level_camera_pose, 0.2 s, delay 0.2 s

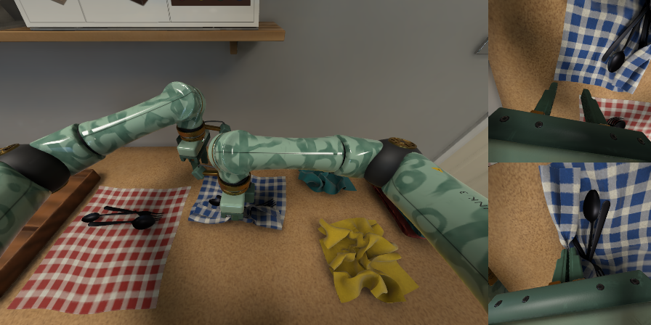R -23 409 204, -2 100 -9, 7 9 99, 2. L -133 376 350, 0 100 0, -15 0 -99, 44. Base. Head 0 46. Camera 1265, 0 72 70, 100 0 0
R494602301498600491507509599002 L467594337500600500485500401044 B500500500 E500500

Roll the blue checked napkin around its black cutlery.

R494600305498598478510522597004
